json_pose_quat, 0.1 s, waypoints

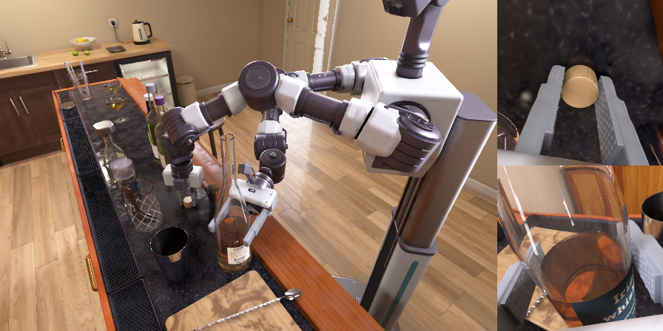R 432 399 151, 27 95 -17, 96 -28 -1, 78. L 635 184 4, 0 0 -100, -100 -8 0, 30. Camera 288 809 647, 19 -79 -59, -98 -22 -2
{"right": {"position": [0.432, 0.399, 0.151], "rotation": [0.390, -0.611, -0.458, -0.514], "gripper": 0.078}, "left": {"position": [0.635, 0.184, 0.004], "rotation": [0.003, -0.736, 0.677, 0.000], "gripper": 0.030}}

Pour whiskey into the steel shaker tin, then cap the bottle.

{"right": {"position": [0.431, 0.399, 0.154], "rotation": [0.393, -0.613, -0.457, -0.511], "gripper": 0.069}, "left": {"rotation": [0.001, -0.736, 0.677, -0.003], "gripper": 0.000}}
